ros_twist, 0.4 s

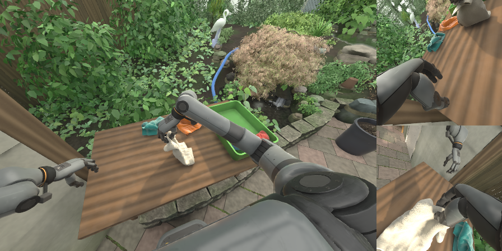R 507 -62 183, -1 0 -100, -1 100 0, 2, tips 17 41 122, 25 59 124, 6 60 125, -13 54 121. L 472 321 124, 0 0 -100, -76 65 0, 50, tips 17 -13 123, 27 -80 125, 6 -80 125, -16 -80 121. Base. Camera 125 -26 681, 64 -23 -73, -33 -94 0

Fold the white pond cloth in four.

right_twist: {linear: {x: 0.005, y: 0.097, z: -0.062}, angular: {x: 0.00, y: 0.00, z: 0.00}}
right_gripper: {position: 0.000}
right_thumb: {thumb_x: 0.000, thumb_y: 0.000, thumb_z: 0.000}
right_index: {index_x: 0.000, index_y: 0.000, index_z: 0.000}
right_middle: {middle_x: 0.000, middle_y: 0.000, middle_z: 0.000}
right_ring: {ring_x: 0.000, ring_y: 0.000, ring_z: 0.000}
left_twist: {linear: {x: 0.000, y: 0.000, z: 0.000}, angular: {x: 0.00, y: 0.00, z: 0.00}}
left_gripper: {position: 0.050}
left_thumb: {thumb_x: 0.000, thumb_y: 0.000, thumb_z: 0.000}
left_index: {index_x: 0.000, index_y: 0.000, index_z: 0.000}
left_middle: {middle_x: 0.000, middle_y: 0.000, middle_z: 0.000}
left_ring: {ring_x: 0.000, ring_y: 0.000, ring_z: 0.000}
cmd_vel: {linear: {x: 0.000, y: 0.000}, angular: {z: 0.000}}
